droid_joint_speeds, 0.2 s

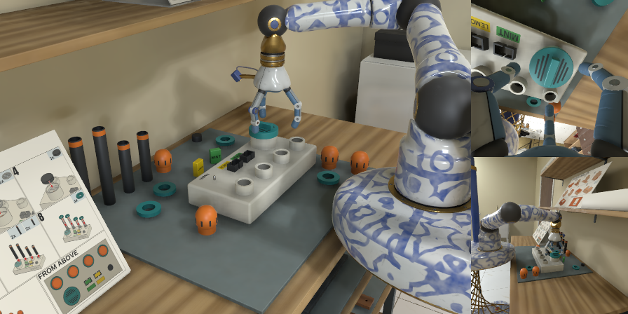R joints 71 71 89 105 -72 84 133, 491 -138 953, 1 1 -100, -17 -99 -1, 103, tips 0 -60 146, 52 30 147, -52 30 147. Torso joints 558. Base. Camera -78 880 1433, 50 -74 -45, -84 -55 -2

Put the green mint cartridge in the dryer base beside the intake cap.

[0.39, 0.01, 0.13, 0.44, -0.02, -0.01, 0.07, 0.27, 0.000, 0.000, 0.000, 0.000, 0.000, 0.000, 0.000, 0.000, 0.000, 0.005, 0.000, 0.000, 0.00]
